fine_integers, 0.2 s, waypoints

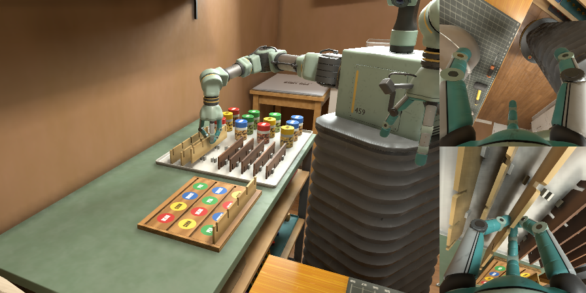R 296 -572 66, 0 0 -100, -55 84 0, 0, tips 0 -11 145, 3 4 145, -7 4 144. L 303 254 328, 0 0 -100, 0 -100 0, 142, tips 0 82 147, 71 -41 147, -71 -41 147. Base. Camera 1001 618 594, -49 -79 -37, -85 53 0
29593,-57219,6633,-8966,30067,-39,11,0,-1129,14528,327,384,14525,-669,407,14401,30323,25420,32787,31412,-4,-28,14210,0,8202,14656,7108,-4106,14653,-7107,-4105,14654,0,0,0

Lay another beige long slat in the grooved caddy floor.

31214,-54378,11742,-8957,30078,-24,2560,0,1315,12878,-2475,-1416,11674,2079,-1196,11901,30292,25444,32791,31398,-3,-9,14210,0,8202,14656,7109,-4106,14652,-7109,-4106,14652,0,1,1
